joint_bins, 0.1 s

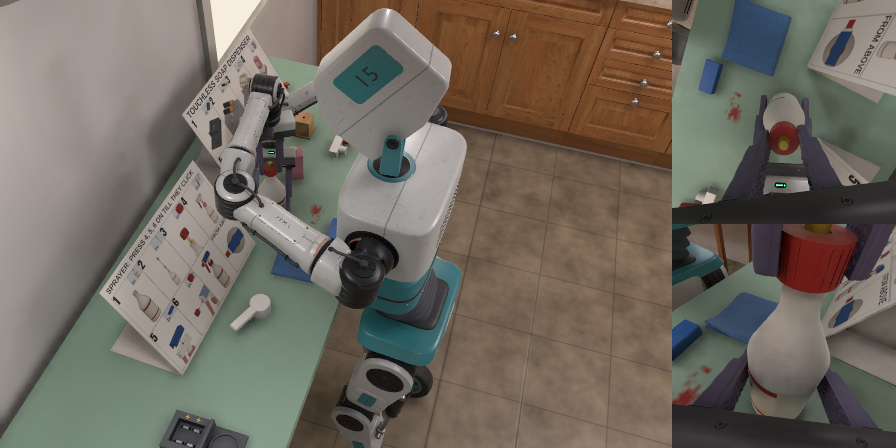R joints 82 47 -108 85 -33 64 -102, 409 -103 56, -33 75 -57, 91 41 0, 74. L joints 98 -10 -83 70 -84 98 -153, 417 -120 196, 0 0 -100, 81 59 0, 36. Torso joints 401. Base. Camera -166 994 1457, 22 -61 -76, -93 -37 3

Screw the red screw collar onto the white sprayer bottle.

128 128 128 128 128 128 128 127 128 128 128 128 128 128 127 0 128 128 128 128
